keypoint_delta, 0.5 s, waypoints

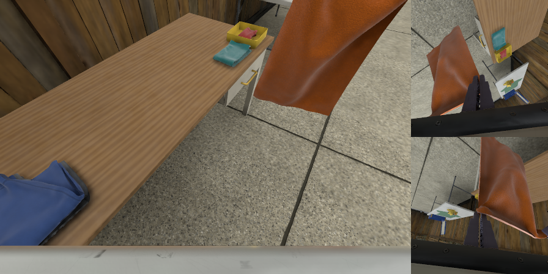R 400 56 399, -3 58 81, -100 0 -4, 5. L 183 55 446, 28 71 64, -64 -35 68, 3. Base. Head 0 55. Camera 1351, 0 81 58, 100 0 0

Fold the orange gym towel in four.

R499500500497499500506499500 L499500499503501498497497504 B500500329
